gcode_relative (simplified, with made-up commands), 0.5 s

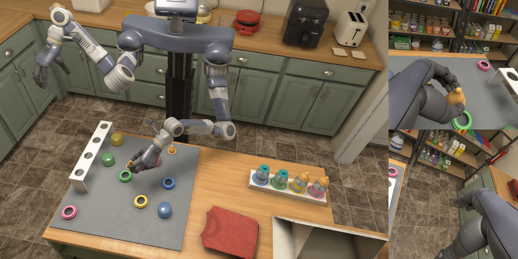R 400 -414 405, 0 0 -100, 91 -42 0, 96, tips 15 -12 123, 21 106 124, 4 106 125, -13 107 122, -28 104 102. L 559 -70 142, 9 -74 -67, -99 -12 0, 24, tips 15 -27 125, 23 -66 125, 6 -67 126, -10 -41 63, -21 -39 57. Base. Camera 1206 244 1113, -68 -7 -73, -17 98 7

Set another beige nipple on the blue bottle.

T2 G91 G1 X-27.6 Y140.0 Z10.1 A-0.1 B0.2 C-4.3 S22.2
